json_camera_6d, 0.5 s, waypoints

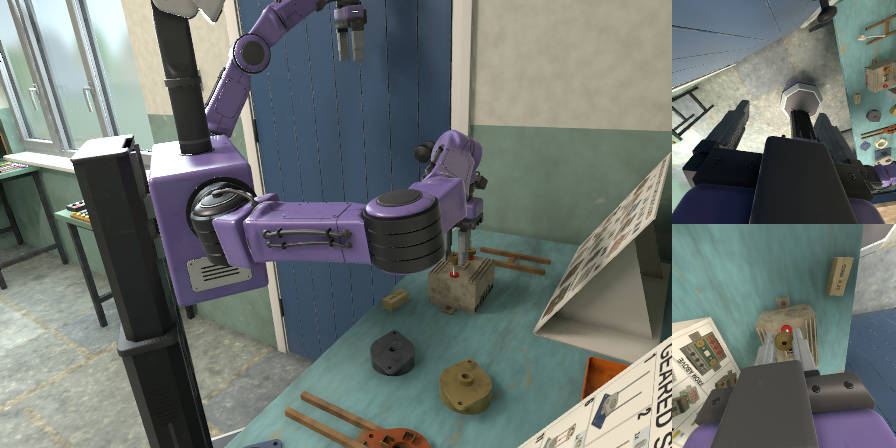R 241 64 915, 9 92 38, -81 -16 57, 25. L 42 -460 1235, 8 92 37, 34 33 -88, 94. Base. Camera 543, -8 -92 -37
{"right": {"position": [0.241, 0.064, 0.915], "rotation": [-0.581, 0.354, -0.733, -0.809, -0.155, 0.567], "gripper": 0.025}, "left": {"position": [0.042, -0.460, 1.235], "rotation": [0.938, -0.198, 0.286, 0.338, 0.328, -0.882], "gripper": 0.094}, "base": [0.000, 0.000, 0.000]}

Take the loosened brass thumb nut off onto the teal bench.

{"right": {"position": [0.224, 0.119, 0.862], "rotation": [-0.586, 0.351, -0.731, -0.806, -0.158, 0.570], "gripper": 0.000}, "left": {"position": [0.041, -0.460, 1.234], "rotation": [0.937, -0.199, 0.286, 0.339, 0.328, -0.882], "gripper": 0.094}, "base": [0.000, 0.000, -0.001]}
